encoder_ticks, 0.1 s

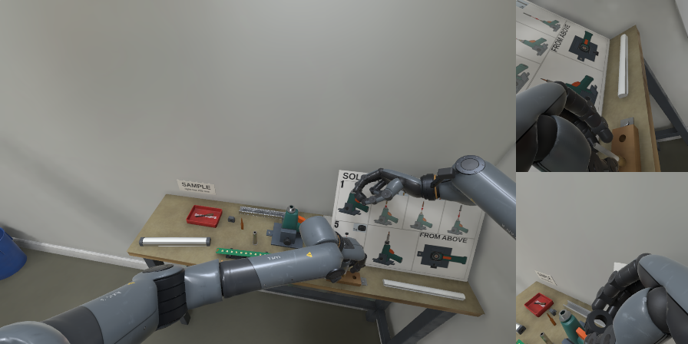R joints 38 59 -31 85 119 -56 6, 623 -185 264, -30 76 -58, 93 36 0, 23, tips 16 27 124, 25 67 124, 6 66 124, -14 43 56. L joints 41 10 -63 80 38 -48 4, 519 -177 64, 4 -6 -100, -42 90 -7, 15, tips 17 -31 123, 25 -64 124, 6 -63 124, -13 -40 65. Torso joints 703. Base. Camera 134 15 709, 76 14 -63, 18 -98 0
2483,2724,1691,3013,3406,1411,2113,23,16,27,124,25,67,124,6,66,124,-14,43,56,2517,2160,1333,2960,2477,1506,2095,15,17,-31,123,25,-64,124,6,-63,124,-13,-40,65,703,0,0,2048

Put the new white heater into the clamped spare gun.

2483,2724,1691,3013,3406,1410,2112,8,17,42,120,25,59,122,6,59,121,-13,43,56,2517,2160,1333,2960,2476,1506,2095,14,17,-31,123,25,-63,124,6,-61,124,-13,-40,65,703,0,0,2048
